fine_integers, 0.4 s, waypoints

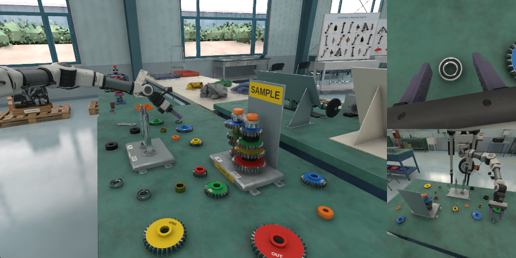R 1003 181 47, 69 -19 -70, -25 -97 2, 62. Base. Camera 382 -800 389, 56 75 -35, 79 -61 -3
100293,18116,4694,27786,-3425,11576,6177,0,0,0

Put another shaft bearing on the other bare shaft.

101095,18499,3012,27806,-3412,11586,6177,0,-9,1
